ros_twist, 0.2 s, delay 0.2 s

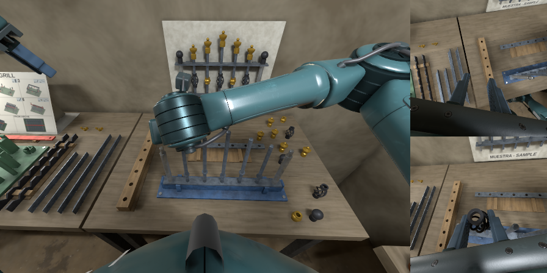R 424 64 286, 70 16 -70, 24 -97 1, 33. L 488 375 422, 39 -19 -90, -44 -90 0, 33. Base. Head 0 43. Camera 112 0 561, 73 0 -69, 0 -100 0

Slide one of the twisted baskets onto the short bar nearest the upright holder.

right_twist: {linear: {x: 0.002, y: 0.000, z: -0.016}, angular: {x: 0.00, y: 0.00, z: 0.00}}
right_gripper: {position: 0.000}
left_twist: {linear: {x: 0.000, y: 0.000, z: 0.000}, angular: {x: 0.00, y: 0.00, z: 0.00}}
left_gripper: {position: 0.033}
cmd_vel: {linear: {x: 0.000, y: 0.000}, angular: {z: 0.00}}
head: {pan: 0.00, tilt: 0.00}
